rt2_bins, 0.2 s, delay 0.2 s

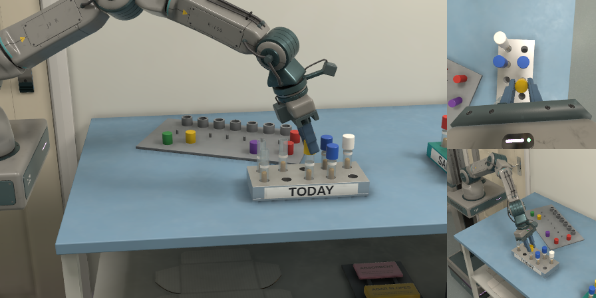R 778 -142 964, 34 6 -94, 14 -99 -1, 25. Base. Camera 501 -1449 1492, 7 92 -38, 100 -8 -1

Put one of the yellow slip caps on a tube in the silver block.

0 128 128 127 128 128 128 203 128 128 128
